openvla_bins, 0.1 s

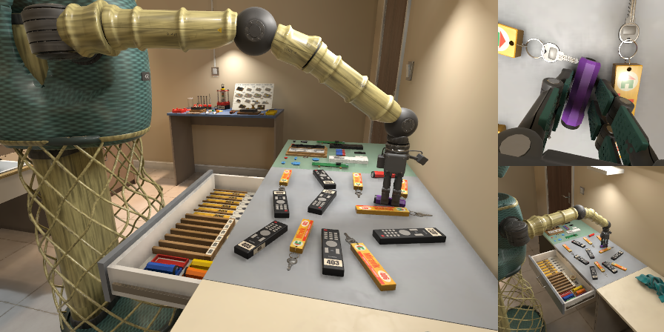R 439 96 922, 2 95 32, -44 29 -85, 32. Base. Camera 1214, -1 -95 -31

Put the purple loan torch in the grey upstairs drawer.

128 128 128 128 128 128 38 128 128 128
